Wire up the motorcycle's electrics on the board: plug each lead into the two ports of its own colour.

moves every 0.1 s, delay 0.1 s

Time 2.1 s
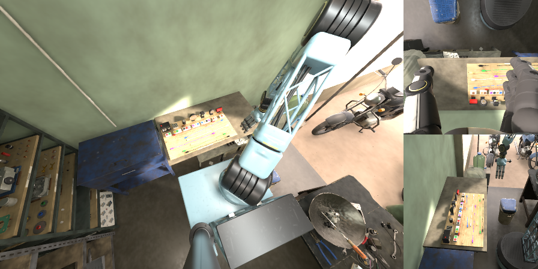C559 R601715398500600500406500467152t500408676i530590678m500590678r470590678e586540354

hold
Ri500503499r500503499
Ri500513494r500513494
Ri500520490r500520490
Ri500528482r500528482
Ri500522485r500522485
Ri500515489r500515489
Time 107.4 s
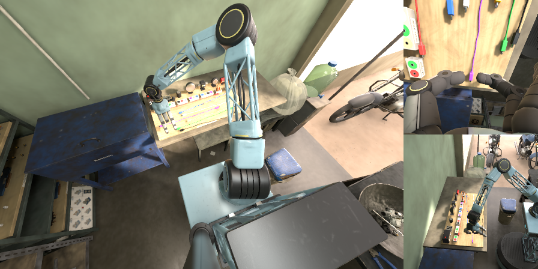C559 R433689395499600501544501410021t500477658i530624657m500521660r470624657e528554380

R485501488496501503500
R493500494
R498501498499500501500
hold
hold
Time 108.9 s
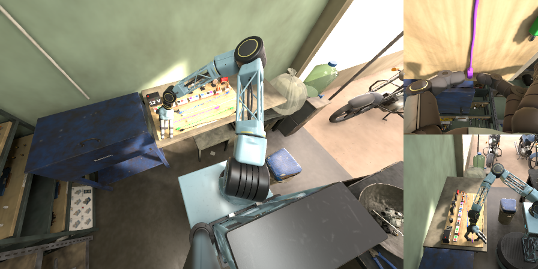C559 R426706391460589481539498408021t500477658i530624657m500521660r470624657e551582393

R500507500
R501506500
hold
Rt500499502
Rm500499501
hold
Rt500502500i500499501m500496499r500499501
Rt500508497i500497503m500487494r500495504
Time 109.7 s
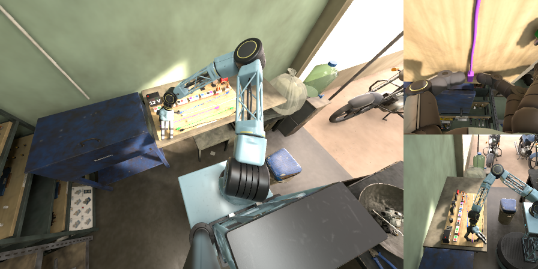C559 R425707391459589481539499408021t500477657i530624657m500521659r470624657e551583394

Rt500514493i500495505m500477487r500493506
Rt500518492i500492506m500475485r500492506
Ri500492506m500480489r500492506
Rt500516494i500492506m500479488r500492506
Rt500516493i500492506m500478487r500492505
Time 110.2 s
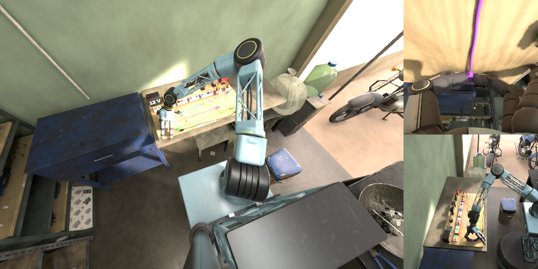C559 R426707391459589482539499408006t500482655i530619661m500512656r470615664e551584394

R501500498t500517492m500477485r500492505
R500495498t500518491m500476484r500492505
R499488500i500492506m500475483r500492505
R500482501t500517491i500492505r500492504
R500484500t500515492i500492505m500476484r500491504
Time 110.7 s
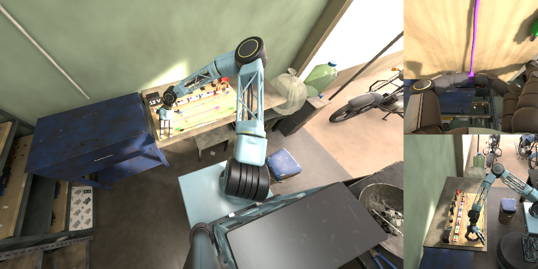C559 R426704391459589481539498408006t500484656i530613666m500513658r470603672e552582393

R500489499t500512494i500492505m500480488r500491504
R500494500t500509496i500492505m500485491r500493504
Rt500507497i500492505m500488493r500495503
Ri500491504
Ri500492504r500499500
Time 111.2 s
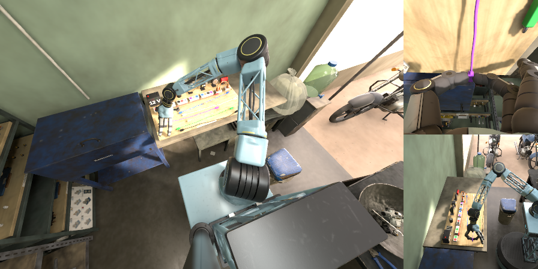C559 R426699391459589481539498408006t500484657i530601673m500513659r470593677e553579392

R501499500r500501499
R504494501501500498500
R508488503502501495500
R514477505504502490500
R521467508506502485500e487454480
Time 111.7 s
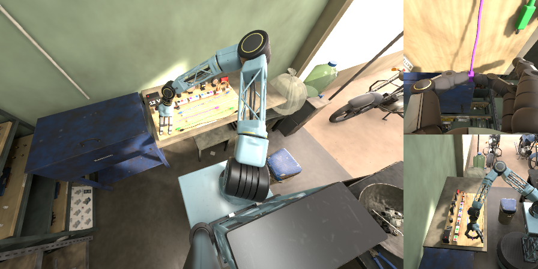C559 R429696392464592483538498407006t500484657i530594677m500513659r470593677e553575390

R527459511507502482500t500508496m500486492r500501500e488453476
R531456514508503480500t500511494i500501499m500482488r500502500e486453473
R533454515508503479500t500513493m500479486e484453470
R534453514507502480500t500514492m500477484
R536454515506502481500t500516491m500474482
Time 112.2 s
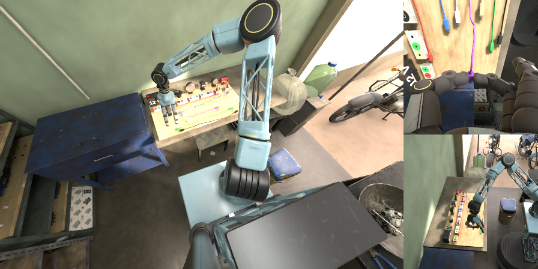C559 R445673399496600498533499406006t500484657i530594676m500513659r470595676e547550377

R538455516506503482500t500516490m500473480
R540457516505502483500r500499500
R541459516505502484500
R543460517505502486500
R544461517504502487500
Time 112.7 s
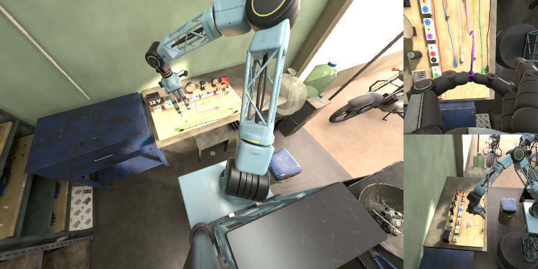C559 R467650407525596507529499404005t500485657i530595676m500513659r470594677e544533361

R546463517503502488500
R547465518503501489500e509485479
R549466518503501490500e511486480
R550467518503501490500e510486480
R549468517503501491500e509487480
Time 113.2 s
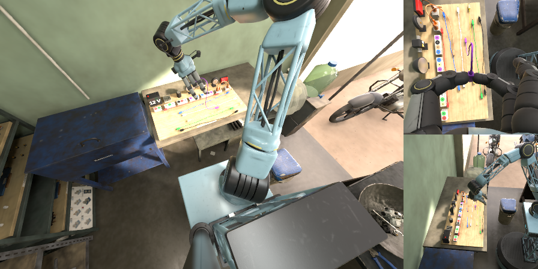C559 R493630417543589511526499404005t500485657i530595676m500513659r470594676e549523348

R548470517502501491500
R546473517502502492500
R543477516502502493500
R539481514502501493500
R535483513502500494500
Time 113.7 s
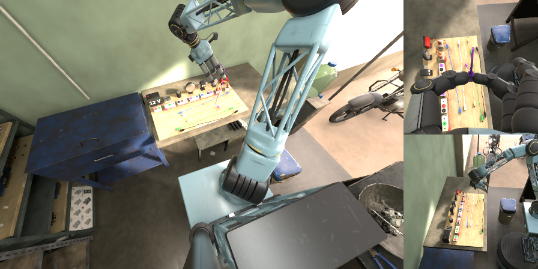C559 R518615425555582513524499403005t500485657i530595676m500513659r470594676e554517338

R532485513502500495500
R532485513502501495500e507499495
R532486512501501495500
R532489513501500495500t500514492i500499501m500475482
R532491514502500494500t500516491m500473480
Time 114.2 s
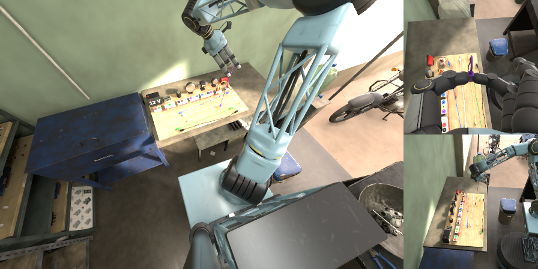C559 R536607432562577514523499403005t500485657i530595676m500513659r470594676e557515334

R531494515502501494500
R527502517501501495500
R521510517501500496500
R510522516502500496500
R499532514502500496500e503518529
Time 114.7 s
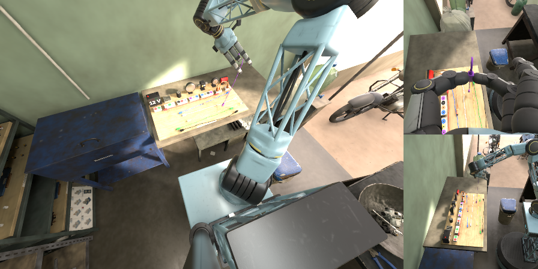C559 R551608441569571515522499403005t500485657i530594677m500513659r470594676e560517337

R489543514501500497500t500515492m500474481e500524536
R483550514501500497500t500513493m500476483r500499500e495527539
R479554514501499496500t500510495i500496501m500481487r500496501e490530541
R478555514501498496500t500507496m500484489e488533541
R480557515501498496500t500509495i500499500m500481487r500500501e486536540
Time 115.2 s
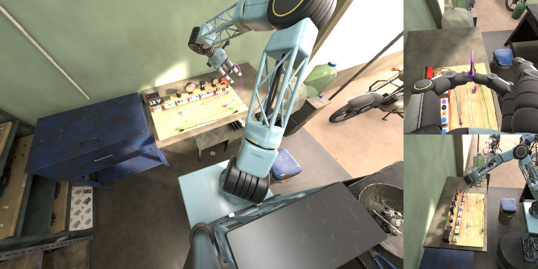C559 R544634449573566517523499403005t500485657i530592677m500513659r470592677e558531357

R483557515502498496500t500511494i500502499m500479485r500502500e484538539
R484557516502497495500t500513493i500503499m500476483r500503499e482540537
R484557516502496495500t500515492i500503499m500474481e480542535
R485552516502494495500t500516491m500473480e481538529
R486545516501490495500e484530522
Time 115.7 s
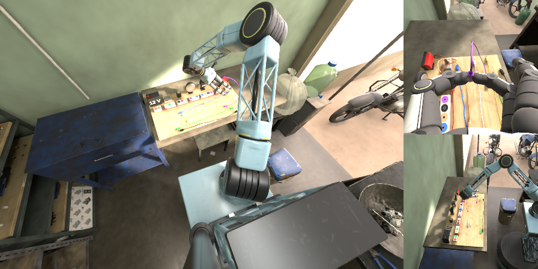C559 R534665457578558522527499404005t500484657i530594677m500513658r470594677e549552378

R486535517501484497500e490519513
R486528519501478498500e497510506
R484523521501473497500e500505503
R482523523500470497500
R484523521500472497500
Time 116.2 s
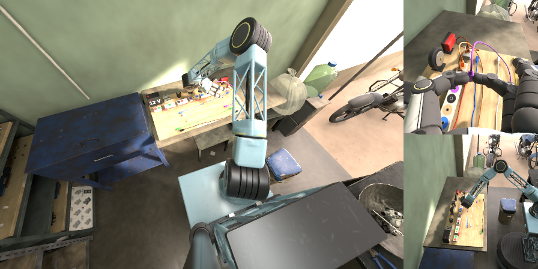C559 R526683469569552550560497420005t500485657i530594676m500513659r470594676e543564386

R488522517501476497500
R493517511502482498500
R497511505501488499500
R499504501501493499500
R500501500t500513493i500499501m500476483r500499501
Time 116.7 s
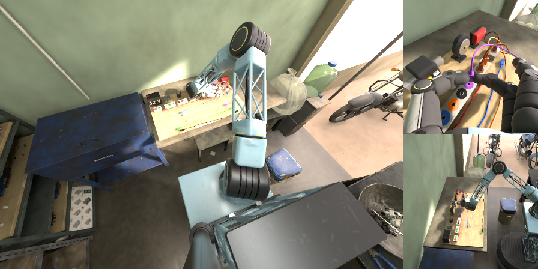C559 R520692476551549571583494445005t500485657i530594676m500513659r470594676e544567388

Rt500510495i500495502m500480486r500495502
Rt500506497i500494502m500485490
R501499500t500506498i500498501m500486491r500498501
Ri500502499r500502499
R500500500
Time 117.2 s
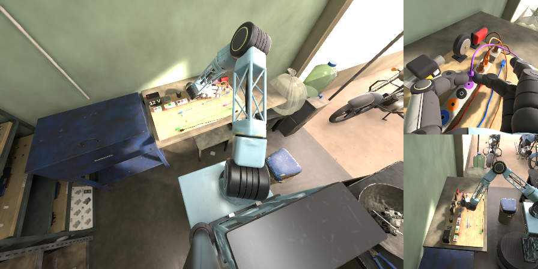C559 R521692476550548572584494446006t500484657i530590678m500513659r470591678e544567388

R500503500
R500505500t500507497i500502499r500502499
R499505500
R499504499
R499505499
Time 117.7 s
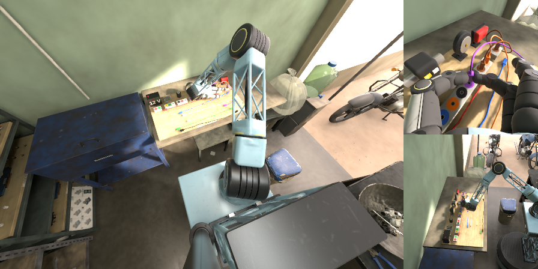C559 R520694476550548572584494446006t500484658i530593677m500513659r470593677e544568388

R500505500
R500503501
R501502500
R501502500
R501503500
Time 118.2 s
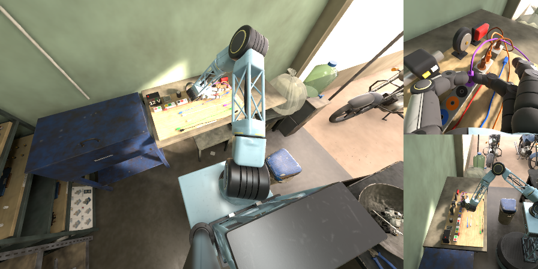C559 R520696476550548572584494446006t500484658i530593677m500513659r470593677e544570389

R500503500
R500504500t500508496i500501500m500485490r500501500
R500500500t500510495m500483488
Rt500511494m500480486
hold
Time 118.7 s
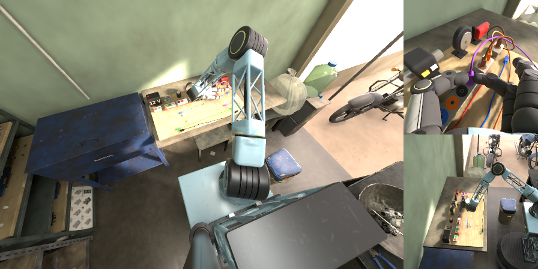C559 R520697476550548572584494446006t500484657i530594676m500513658r470595676e544571389

Rt500512494m500479486
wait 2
Rt500513494
R501500500t500515492m500476482
R501502500t500516491m500473480
R501504500t500517490m500472479
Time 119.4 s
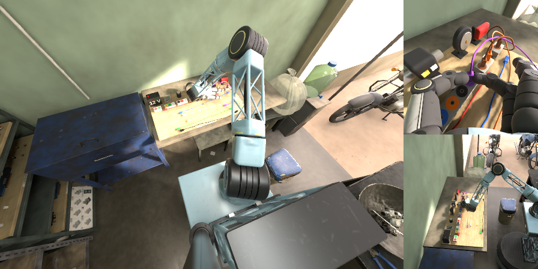C559 R520697476550548572584494446005t500484657i530594677m500513658r470595677e544571389

R501506500
R501508500
R501509500
R501509500499500500500t500518489m500473483
R501509500
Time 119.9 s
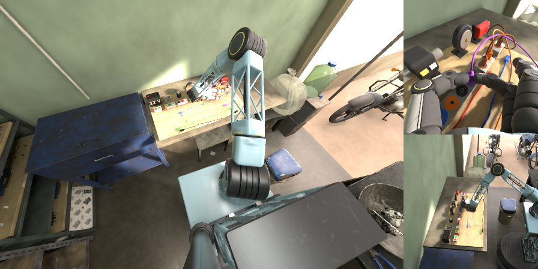C559 R520699477550548572584495446005t500485657i530594677m500513658r470595676e543572390

R501511500
R501513500
R501515500
R501517500
R501501501
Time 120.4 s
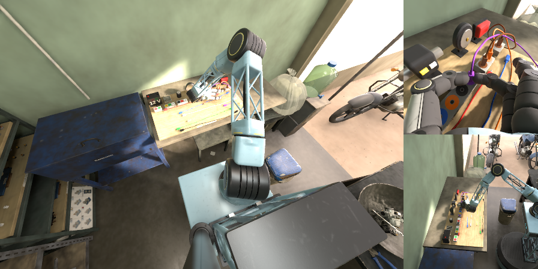C559 R520699477550548572584494446006t500485657i530594677m500514658r470595676e543573391

hold
hold
hold
hold
hold
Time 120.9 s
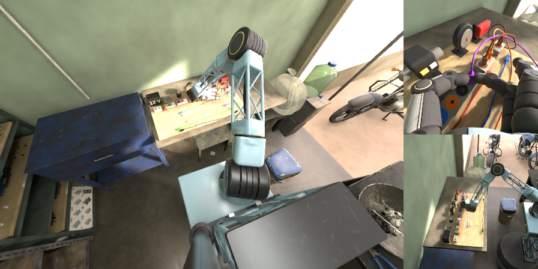C559 R520699476550548572584494446005t500485657i530594677m500514659r470595676e543572390

R501501500
R501499500i500501500m500473482
Rt500513492i500508496m500479487r500508496
Rt500503498i500517491m500493496r500517491
Rt500495501i500527482m500504501r500529481
Rt500494501i500522484m500506501
Rt500494501m500506501r500513490
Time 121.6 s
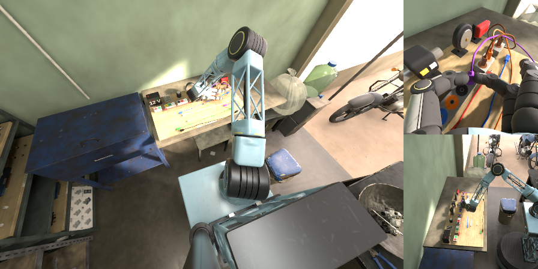C559 R520698476550549572584494446007t500484657i530610668m500514659r470610668e543571390

Ri500506495r500506495
R500500500t500499500i500503498m500501500
Rm500499500
R500497499
R499494497t500499500m500501500
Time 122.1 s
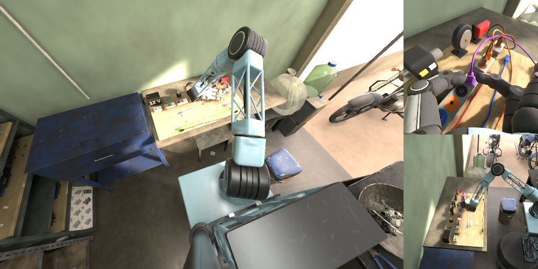C559 R520698476550549572584494446018t500479658i530625657m500519660r470625657e543571390

R497489495m500501500
R495485492t500498500m500502500
R492482486498501503500
R488482478496502506500
R483485468494504510500
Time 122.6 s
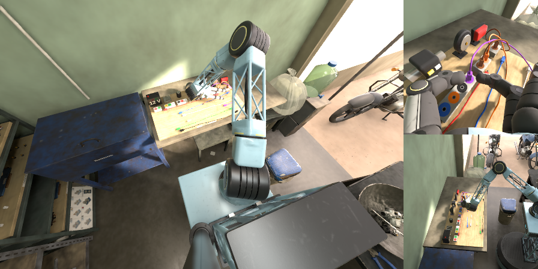C559 R518692472549550571584495445020t500477658i530625657m500520660r470625657e544565386

R477490459491505514500e513477485
R473494454489506517500e517479485
R473497451488507518500e517481486
R471499450488508518500e515485487
R471500450488508516500e513488489
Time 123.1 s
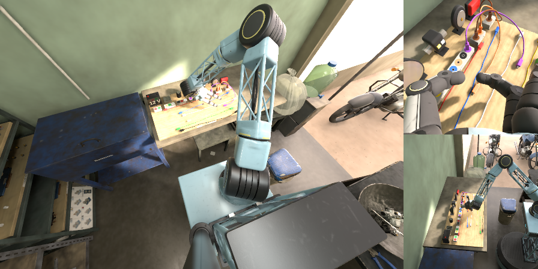C559 R504687447538574555576509436021t500477658i530625657m500521660r470625657e551551377

R471501449488508515500e512491492
R470501449488508515500e511493493
R471501449488508514500e511497495
R471502449488508513500e511500498
R471502449486509513500e512503500
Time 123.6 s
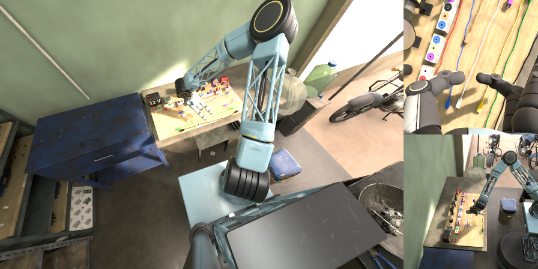C559 R489688422524590536564514424021t500477658i530625657m500521660r470625657e555548374

R471502450485510514500e514507502
R472503451484510514500e517511505
R473503452484510513500e518516508
R475503456485510512500
R479502464487508510500
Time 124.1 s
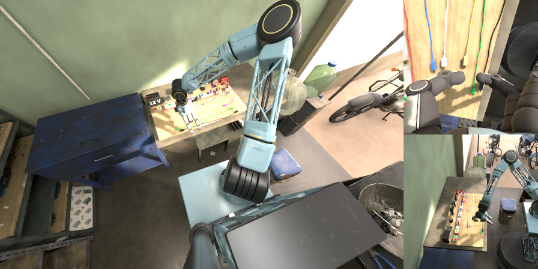C559 R473689394505599510546506411021t500477658i530625657m500521660r470625657e561551375

R485502474491505507500
R490502484494503504500
R495501492
hold
hold
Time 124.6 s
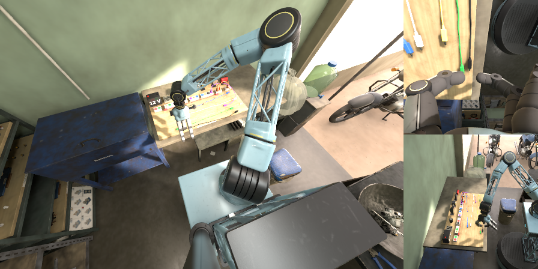C559 R465690381494600496537498407021t500477658i530625657m500521660r470625657e565556377

hold
R500502500499503502500t500499500m500501500
R499505499499507504500
R498512499498512506500
R496518499498516508500m500501500
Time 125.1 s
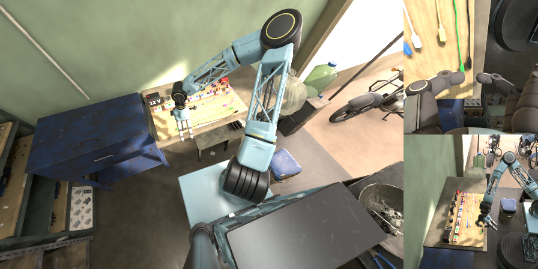C559 R465691381491599495532498405022t500477658i530625657m500521660r470625657e566557377

R496523499498516509500
R497525498498514509500
R498522498498510506500e504514507
R500517499499505503500
R500511499
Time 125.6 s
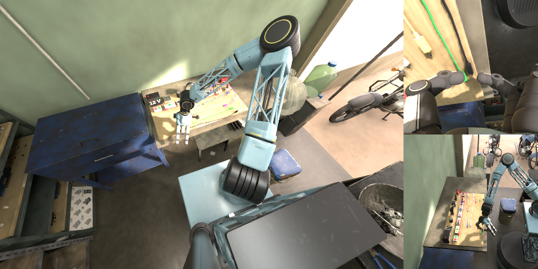C559 R463703381476597495507497400023t500476658i530625657m500522660r470625657e569562380

R500506499
hold
hold
hold
Rt500503500m500496500
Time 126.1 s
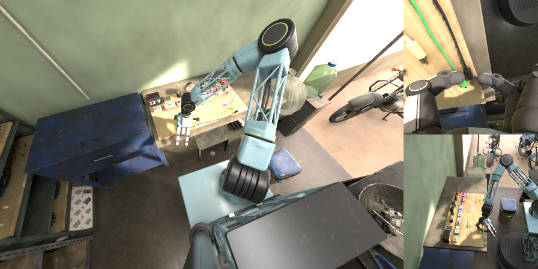C559 R463706380475597496506497400023t500476658i530625657m500522660r470625657e568564381

Rt500505500m500495500
Rm500495500
Rm500495500
Rt500503500m500495500
Rt500503500m500495500
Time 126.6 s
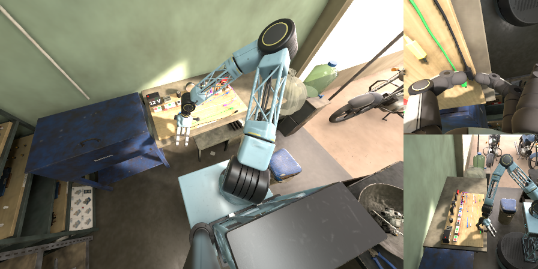C559 R463706380475597496506497400013t500480658i530625657m500517660r470625657e568564381

Rt500504500m500495500
Rt500500499m500497498
Rt500503498i500497502m500493496r500497502
Rt500505496i500493506m500490493r500493506
R500498501i500493506m500491495r500493506
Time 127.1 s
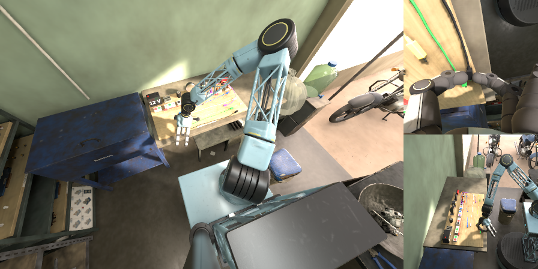C559 R463706380475597496506497400007t500482658i530624658m500512660r470624657e568564381

R499494503t500507497i500492506m500490495r500492506
R498489508499498502500i500492506r500492506
R496485515499496505500i500492506r500492506
R494487523499494507500t500507496i500492505m500489495r500492505
R492493529499491509500i500492505r500492505
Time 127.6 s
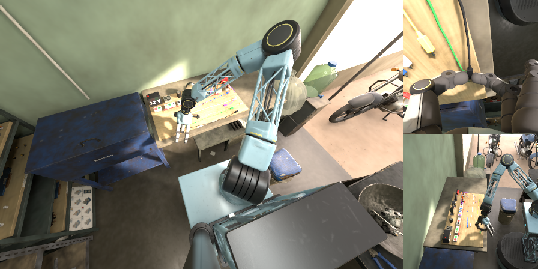C559 R462701384472596494509496400005t500483658i530613667m500511659r470613666e573565380

R491502531499491509500i500493504r500492505
R493510528499494507500i500492504r500492505
R494513520499496505500i500493504r500492504
R496513512i500494503r500496502
R499509505i500495502r500497501
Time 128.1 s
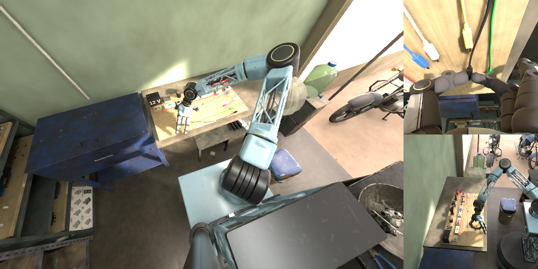C559 R458703398461591487523496403005t500483658i530601674m500511660r470601674e584585385

R499504501r500497501
Ri500497501
hold
hold
Rt500504498i500499500m500494497
Rt500501500i500501500m500499500
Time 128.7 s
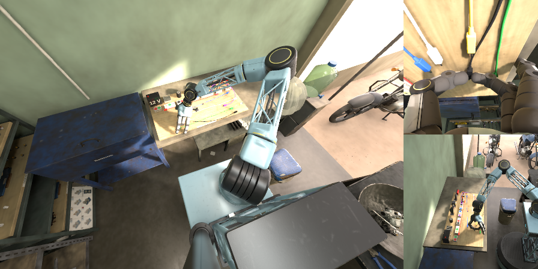C559 R457705400461591488523496403005t500483658i530596676m500511660r470596676e584587386

Rt500499500i500501500m500501500
Ri500500501
Rt500498500i500499500m500502500
Rt500498500m500502500
Rt500495500i500501499m500506500r500502499
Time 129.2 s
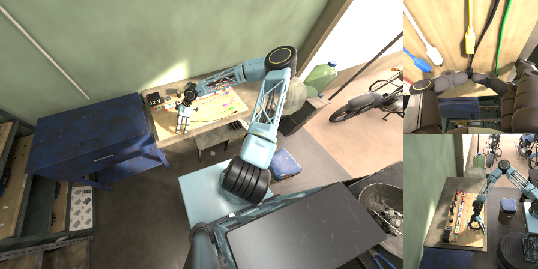C559 R457705400461591488523496403006t500482658i530597676m500512660r470596676e584587386

Rt500494500i500515492m500508500r500515492
Rt500496500i500517490r500520489
Ri500517490m500505500r500520488
Ri500515489m500502500r500514490
Ri500512491
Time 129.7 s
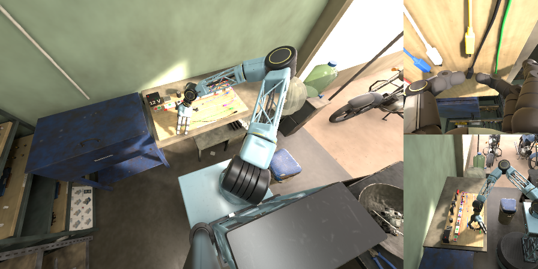C559 R457705400461591488523496403020t500477658i530612667m500520660r470614666e584587386

Rr500505495
Ri500504496r500504496
Rr500504496
Ri500501499r500505496
Ri500505496
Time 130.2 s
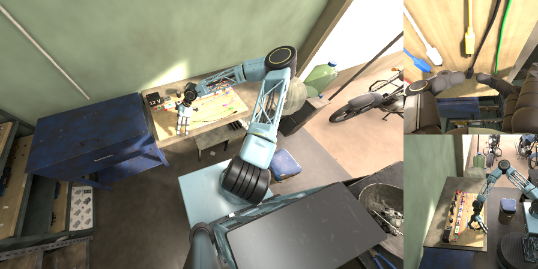C559 R457705400461591488523496403021t500476658i530622660m500521660r470619662e584587386

R500500500500502501500t500501500i500505496r500505496
R500500500500504502500r500502498
R500501499501507502500m500498500
R500502499501511503500t500503499i500498502m500495498r500499501
R500503498501511504500t500501499i500501499m500498499r500502498
